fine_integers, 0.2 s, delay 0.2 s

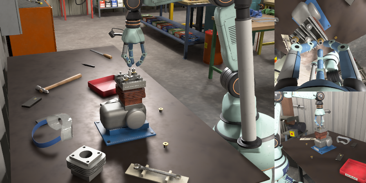R 378 161 289, 0 0 -100, -43 -90 0, 21, tips 0 -19 147, 16 9 146, -16 9 146. Base. Camera -63 1305 711, 32 -85 -41, -94 -35 0
37774,16125,28917,-30617,6996,47,2088,0,-1873,14682,1606,925,14631,-1564,903,14626,0,0,0

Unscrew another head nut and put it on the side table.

37798,15995,28086,-30888,5670,43,2123,0,-1870,14686,1633,950,14644,-1590,927,14640,-18,6,0
